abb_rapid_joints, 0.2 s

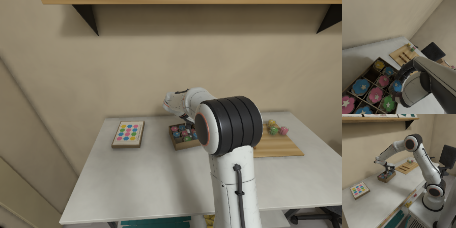R joints -12 25 96 -67 79 88, 658 -27 77, 0 -5 -100, 21 -98 5, 38, tips 22 37 177, 34 96 179, 9 96 178, -14 60 82, -30 58 75. Torso joints 418. Base. Camera 29 152 699, 80 -4 -60, -5 -100 0
MoveAbsJ [-11.5,25.4,95.8,-66.6,78.5,88.3], vmax, fine, tool0;
g_MoveTo 38.1;
Set_thumb [21.7,36.7,176.8];
Set_index [34.0,96.2,178.5];
Set_middle [8.9,96.1,178.0];
Set_ring [-14.2,59.6,82.4];
Set_little [-30.5,57.9,74.7];
Set_torso [418.4];
Set_base [0.0,0.0,0.0];

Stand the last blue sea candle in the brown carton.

MoveAbsJ [-11.6,25.4,95.8,-66.7,78.6,88.3], vmax, fine, tool0;
g_MoveTo 22.8;
Set_thumb [21.7,42.0,175.8];
Set_index [33.1,94.2,177.6];
Set_middle [8.9,93.2,177.0];
Set_ring [-14.2,59.9,83.8];
Set_little [-29.7,57.4,76.2];
Set_base [-0.2,-0.2,0.0];
